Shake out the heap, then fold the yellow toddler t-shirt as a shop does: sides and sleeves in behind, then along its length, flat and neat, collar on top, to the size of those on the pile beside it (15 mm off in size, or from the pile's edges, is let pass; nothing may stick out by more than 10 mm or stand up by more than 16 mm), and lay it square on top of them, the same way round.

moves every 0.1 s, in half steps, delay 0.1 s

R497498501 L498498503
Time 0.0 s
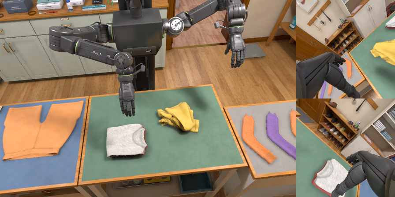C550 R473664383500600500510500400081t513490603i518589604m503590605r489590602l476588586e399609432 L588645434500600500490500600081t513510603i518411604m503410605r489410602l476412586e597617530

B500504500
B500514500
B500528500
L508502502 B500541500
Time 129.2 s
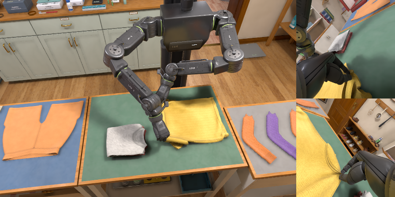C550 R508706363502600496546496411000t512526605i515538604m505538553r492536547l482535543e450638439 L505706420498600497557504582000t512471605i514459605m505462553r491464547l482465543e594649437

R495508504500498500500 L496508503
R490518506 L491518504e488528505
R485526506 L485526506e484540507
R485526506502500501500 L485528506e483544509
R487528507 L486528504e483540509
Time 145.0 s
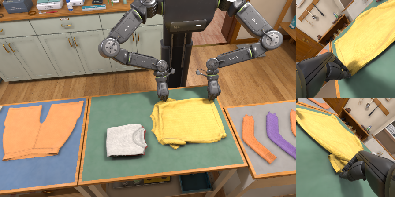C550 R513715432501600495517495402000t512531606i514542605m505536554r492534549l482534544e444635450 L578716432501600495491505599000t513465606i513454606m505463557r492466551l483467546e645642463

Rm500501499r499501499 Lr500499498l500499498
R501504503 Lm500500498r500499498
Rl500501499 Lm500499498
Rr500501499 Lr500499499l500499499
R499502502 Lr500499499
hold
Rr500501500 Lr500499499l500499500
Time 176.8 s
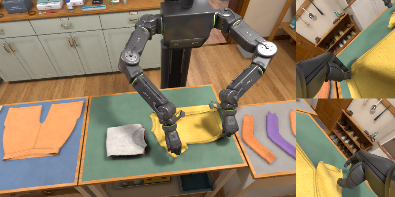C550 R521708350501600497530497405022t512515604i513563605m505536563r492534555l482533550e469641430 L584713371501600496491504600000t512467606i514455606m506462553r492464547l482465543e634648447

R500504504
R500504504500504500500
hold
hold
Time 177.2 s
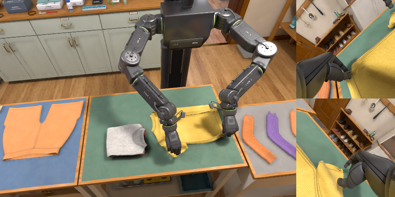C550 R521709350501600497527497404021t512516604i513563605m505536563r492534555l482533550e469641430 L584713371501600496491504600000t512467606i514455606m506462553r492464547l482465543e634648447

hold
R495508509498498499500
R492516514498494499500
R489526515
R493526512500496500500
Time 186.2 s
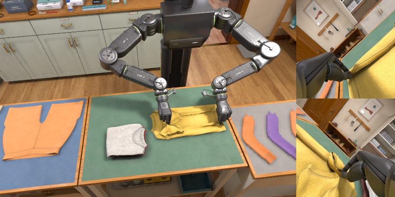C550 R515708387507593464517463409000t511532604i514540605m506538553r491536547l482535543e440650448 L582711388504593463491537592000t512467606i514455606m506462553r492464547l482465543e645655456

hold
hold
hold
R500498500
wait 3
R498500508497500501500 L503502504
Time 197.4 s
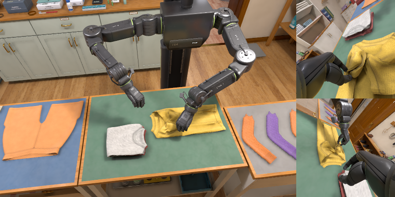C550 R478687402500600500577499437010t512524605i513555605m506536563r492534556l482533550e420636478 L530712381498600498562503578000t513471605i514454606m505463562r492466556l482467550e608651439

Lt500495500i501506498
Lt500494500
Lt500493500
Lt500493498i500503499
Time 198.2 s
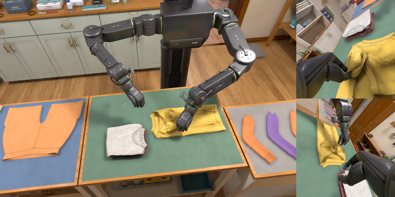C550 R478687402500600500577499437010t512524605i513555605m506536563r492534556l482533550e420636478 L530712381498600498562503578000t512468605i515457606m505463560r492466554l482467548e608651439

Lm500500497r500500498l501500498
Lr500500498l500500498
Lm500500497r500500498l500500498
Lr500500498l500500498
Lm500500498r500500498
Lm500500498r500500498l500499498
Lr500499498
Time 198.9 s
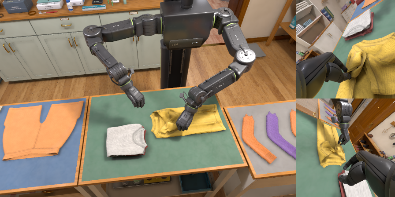C550 R478687402500600500577499437010t512524605i513555605m506536563r492534556l482533550e420636478 L530712381498600498562503578000t511468605i514457606m506463555r492466549l482467544e608651439

Lm500499498
Ll500499499
Lr499499499
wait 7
L503484506499498502500
L505472512496496503500
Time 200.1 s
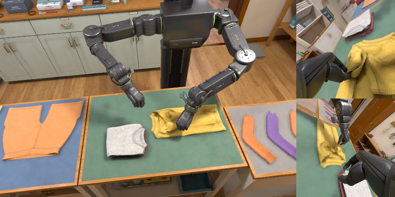C550 R478687402500600500577499437010t512524605i513555605m506536563r492534556l482533550e420636478 L530712381498600498562503578000t511468605i514457606m506462553r491464547l482465543e608651439

L505466519495494504500
L503472523495494504500
L504484525494494503500
L502492529493494505500
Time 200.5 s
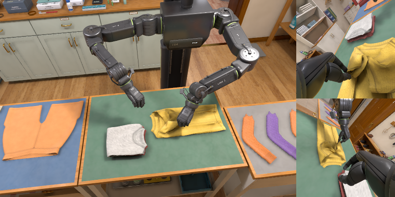C550 R478687402500600500577499437010t512524605i513555605m506536563r492534556l482533550e420636478 L530707384496600495559507580000t511468605i514457606m506462553r491464547l482465543e612650439

L502498533492494507500e524504506
L501498535492494507500e521508507
L501498528
L503498515496498503500
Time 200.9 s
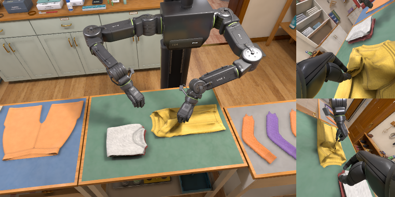C550 R478687402500600500577499437010t512524605i513555605m506536563r492534556l482533550e420636478 L530706389493599489556513582000t511468605i514457606m506462553r491464547l482465543e616651440

L502500505499500502500
hold
hold
L502498505
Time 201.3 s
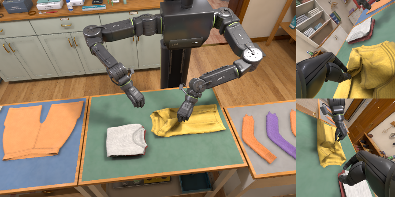C550 R478687402500600500577499437010t512524605i513555605m506536563r492534556l482533550e420636478 L530706389492599488556514582000t511468605i514457606m506462553r491464547l482465543e617652441

L506498515
L510498524
L512500527
L511502525
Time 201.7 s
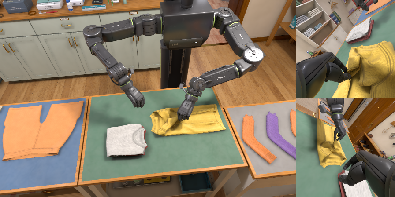C550 R478687402500600500577499437010t512524605i513555605m506536563r492534556l482533550e420636478 L531706392492599488556514582000t511468605i514457606m506462553r491464547l482465543e618652441

L512510520501502498500
L511518517
L511526513
L509528512
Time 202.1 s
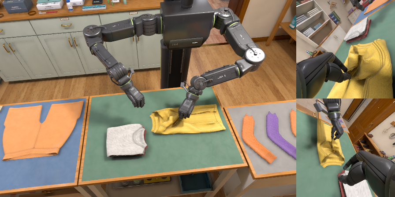C550 R478687402500600500577499437010t512524605i513555605m506536563r492534556l482533550e420636478 L533708395492599489557514581000t511468605i514457606m506462553r491464547l482465543e620653442

L507522508
hold
hold
hold
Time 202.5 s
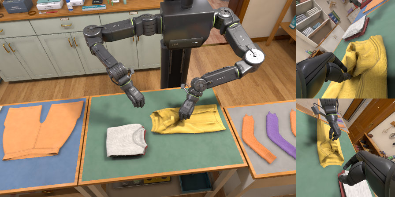C550 R478687402500600500577499437010t512524605i513555605m506536563r492534556l482533550e420636478 L534712396492599489557513581000t511468605i514457606m506462553r491464547l482465543e621656443

hold
L501494494499498502500
L502490485
L503490479
L502494476
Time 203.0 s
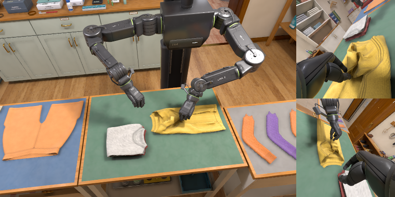C550 R478687402500600500577499437010t512524605i513555605m506536563r492534556l482533550e420636478 L534711394492599489556514582000t511468605i514457606m506462553r491464547l482465543e621656443

L501500478
L503506479
Le493494496
L503502495
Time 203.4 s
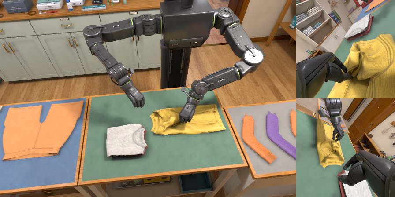C550 R478687402500600500577499437010t512524605i513555605m506536563r492534556l482533550e420636478 L534712390492599489556514582000t511468605i514457606m506462553r491464547l482465543e619655442

hold
hold
L501500503t503479491r500499500
L503502504t502486494i502512494m500501502r500500501l500500501
Lt502499498i500498499m500502506r500501503l500501503
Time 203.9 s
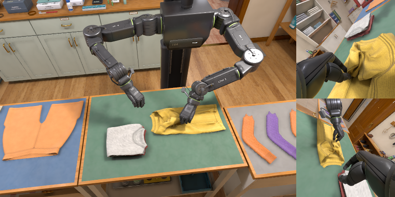C550 R478687402500600500577499437010t512524605i513555605m506536563r492534556l482533550e420636478 L534712390492599488556514582000t511468605i514457606m506462553r491464547l482465543e619654442

L503502504t501509499i499488500m500501506r500501505l501502506
L503502504t501511500i499487500r500501504l500501504
Li499488500m500500502
L503500504t500504500i499495500m500500502r500500502l500500501
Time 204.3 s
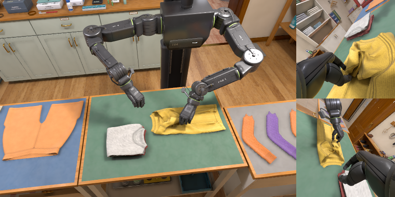C550 R478687402500600500577499437010t512524605i513555605m506536563r492534556l482533550e420636478 L534713390492599489556514582006t512474604i513448605m506464559r491465552l482467547e619655442

Ll500500501
Li500501500m500500502r500500502l500500501
Ll501500501
Lm500500502l501500501
L503498504r500501501
L509498509
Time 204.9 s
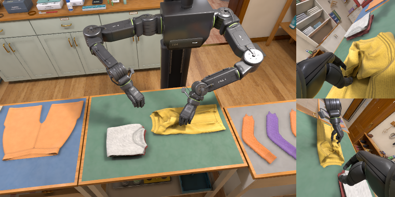C550 R478687402500600500577499437010t512524605i513555605m506536563r492534556l482533550e420636478 L534713390492599488556514582012t512478604i513443605m506464562r491466555l482467549e619655442

L515494518
L513488518501502498500
L506480515504504497500
L498468508505506496500
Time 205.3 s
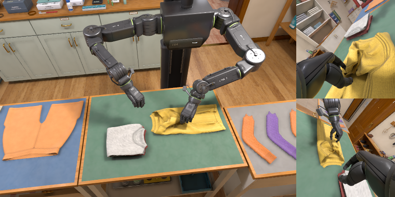C550 R478687402500600500577499437010t512524605i513555605m506536563r492534556l482533550e420636478 L536712392492599489556514581012t512478604i513443605m506464562r491467555l482467550e622655443

L495460504505506496500
L496468503
hold
hold
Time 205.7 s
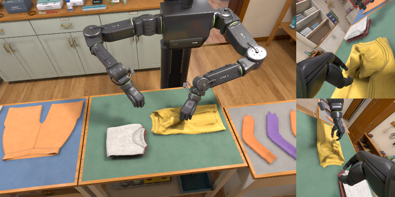C550 R478687402500600500577499437010t512524605i513555605m506536563r492534556l482533550e420636478 L535706393494599491559510580012t512478604i513443605m506464562r491467555l482467550e621650442

hold
hold
L489484499502504501500t500506500i500494500
L475468495503506499500
L465456492504508497500
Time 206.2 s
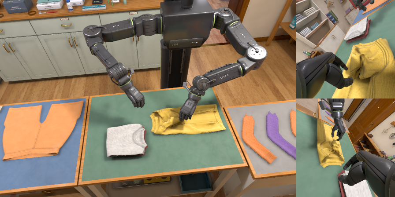C550 R478687402500600500577500437010t512524605i513555605m506536563r492534556l482533550e420636478 L534705393494599492560510579016t512481604i513440605m506464563r491467555l482467550e621649441

L465458492504508497500
L476470498
L488484500
L499494502
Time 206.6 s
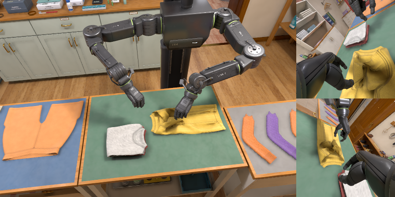C550 R478687402500600500577499437010t512524605i513555605m506536563r492534556l482533550e420636478 L528699391495600494563507577021t512484604i513437605m506464563r491467555l482467550e616645439

L502498501500500500500
hold
hold
L489496499501502498500
L475494495501506498500e470488492
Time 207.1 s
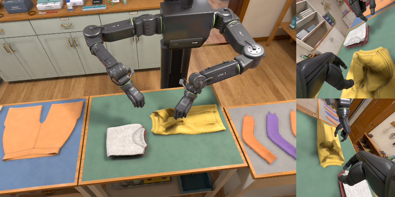C550 R478687402500600500577499437010t512524605i513555605m506536563r492534556l482533550e420636478 L528698391495600495563507577021t512484604i513437605m506464563r491467555l482467550e615645439

L464492491501508498500
L461492492501508498500
L473492494501506498500
hold
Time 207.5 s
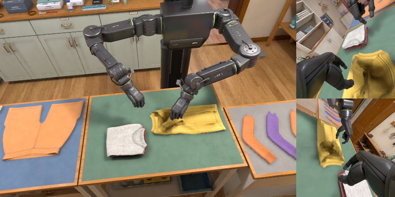C550 R478687402500600500577500437010t512524605i513555605m506536563r492534556l482533550e420636478 L523698390496600496566506574021t512484604i513437605m506464563r491467555l482467550e609643438

hold
hold
hold
hold
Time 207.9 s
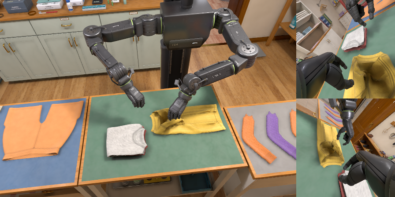C550 R478687402500600500577500437010t512524605i513555605m506536563r492534556l482533550e420636478 L521697389497600496568505574021t512484604i513437605m506464563r491467555l482467550e607643437

Lt513494501i500490500m499500505r500500501
Lt534478495i502473497m498491526r500500514l500502504
Lt543461482i506454485m497455542r497477541l497495524
Lt530449468i507458481m498418523r494434538l490466537
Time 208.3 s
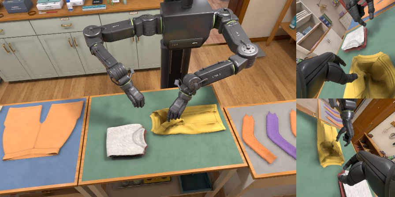C550 R478687402500600500577499437010t512524605i513555605m506536563r492534556l482533550e420636478 L521697389497600496568505574020t537472603i514418604m504461581r492468565l483468553e607643437

Lt499447463i507473482m500419494r494418512l480438521
Lt489465474i505487489r497437486l487438497
Lt490485489i503494493l497465487
Lt494496499i501497497m500496495r500490491l501489492
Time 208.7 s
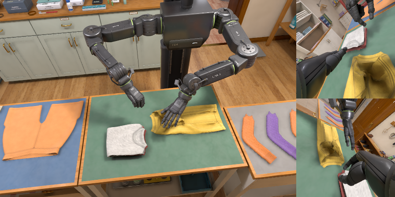C550 R478687402500600500577499437010t512524605i513555605m506536563r492534556l482533550e420636478 L521697389497600496568505574025t551415563i522381583m503373588r485384588l465405579e607643437

L500502504499498502500t497498500l501495495
L489512515494490503500m500499499
L478526527489482508500i500499499r500499498
L472534535483476511500t501500500l500499499
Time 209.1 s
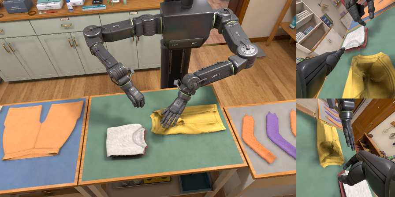C550 R478687402500600500577500437010t512524605i513555605m506536563r492534556l482533550e420636478 L520698390496600494565507576025t547413563i522379581m503371585r485378582l467398572e607643437

L472540535482474513500t499500500
L475542528481474514500t499500500r500499499
L479546521482474513500t498499500r500498498
L483548514482476513500t500499500r500499498
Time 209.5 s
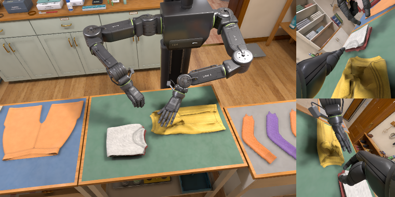C550 R478687402500600500577499437010t512524605i513555605m506536563r492534556l482533550e420636478 L515705395490598482551520583026t547413563i522378580m503371586r485379583l467397571e605652438

L485550510483478511500t499499500r500498498e475556516
L492552502489486508500t501500500r500500499
L495550497r500501500
L497536496t499500500r500501501
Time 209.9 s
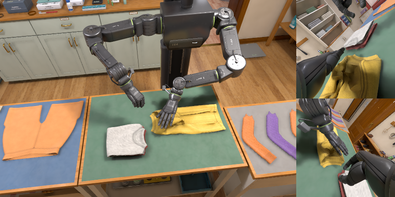C550 R478687402500600500577499437010t512524605i513555605m506536563r492534556l482533550e420636478 L512714396487595473540530587026t547413563i522378580m503371586r485378581l467397571e601662441

Lt499500500
hold
Lt501500500
hold
hold
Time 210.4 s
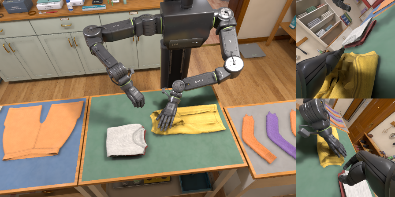C550 R478687402500600500577499437010t512524605i513555605m506536563r492534556l482533550e420636478 L512718395487595472540530587026t547413562i522378580m503371586r485378582l467397571e600665442

L500502500
L500506496
L498508495
L498508492499498502500
L497508494
